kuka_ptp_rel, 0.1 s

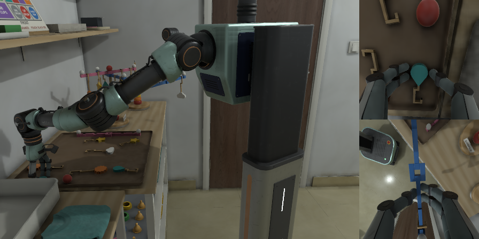R joints 70 -20 43 -7 -114 -7, 653 -35 1099, 0 1 -100, 92 40 1, 2, tips 0 -10 145, 12 8 147, -12 9 146. L joints 13 57 52 57 -81 -63, 395 687 841, 2 -1 -100, -85 52 -2, 40, tips 0 29 145, 12 -29 146, -12 -28 147. Torso joints 756. Base. Camera -687 703 1390, 82 -48 -33, -51 -86 -2

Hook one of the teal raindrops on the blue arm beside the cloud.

R: GRIP(0.0)
L: GRIP(30.7)
L: SET_thumb({thumb_x 0.0, thumb_y -8.4, thumb_z -0.2})
L: SET_index({index_x 0.0, index_y 8.5, index_z 0.1})
L: SET_middle({middle_x 0.0, middle_y 4.6, middle_z 0.0})
